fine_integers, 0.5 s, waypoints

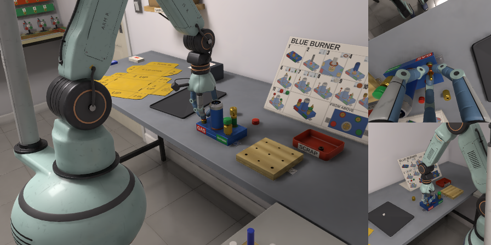R 380 -47 925, -1 0 -100, 89 46 -1, 10, tips 0 -10 147, 12 7 147, -13 8 147. Base. Camera -367 -664 1404, 64 61 -46, 65 -75 -9
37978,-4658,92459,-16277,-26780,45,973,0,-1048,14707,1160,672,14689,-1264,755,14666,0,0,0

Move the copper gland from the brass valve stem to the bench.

37995,-4652,94965,-16276,-26780,44,0,0,-559,14484,585,301,14361,-695,378,14333,8,0,1
